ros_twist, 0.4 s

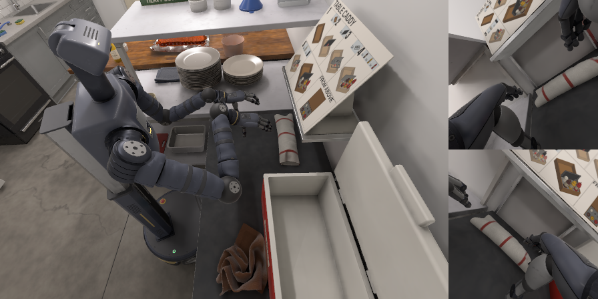R 561 -86 141, 29 -10 -95, 92 -24 31, 96, tips 15 -12 123, 21 106 124, 4 107 125, -12 107 121, -27 102 103. L 608 96 115, 52 -14 -84, -81 23 -54, 96, tips 15 13 122, 21 -106 124, 4 -106 125, -12 -107 122, -28 -105 102. Base. Camera 236 -668 848, 17 60 -78, 92 -37 -9

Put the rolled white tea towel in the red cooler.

right_twist: {linear: {x: 0.066, y: -0.007, z: -0.016}, angular: {x: 0.02, y: 0.03, z: -0.07}}
right_gripper: {position: 0.096}
right_thumb: {thumb_x: 0.000, thumb_y: 0.000, thumb_z: 0.000}
right_index: {index_x: 0.000, index_y: 0.000, index_z: 0.000}
right_middle: {middle_x: 0.000, middle_y: 0.000, middle_z: 0.000}
right_ring: {ring_x: 0.000, ring_y: 0.000, ring_z: 0.000}
right_little: {little_x: 0.000, little_y: 0.000, little_z: 0.000}
left_twist: {linear: {x: 0.000, y: 0.000, z: 0.000}, angular: {x: 0.00, y: 0.00, z: 0.00}}
left_gripper: {position: 0.096}
left_thumb: {thumb_x: 0.000, thumb_y: 0.000, thumb_z: 0.000}
left_index: {index_x: 0.000, index_y: 0.000, index_z: 0.000}
left_middle: {middle_x: 0.000, middle_y: 0.000, middle_z: 0.000}
left_ring: {ring_x: 0.000, ring_y: 0.000, ring_z: 0.000}
left_little: {little_x: 0.000, little_y: 0.000, little_z: 0.000}
cmd_vel: {linear: {x: 0.000, y: 0.000}, angular: {z: 0.000}}
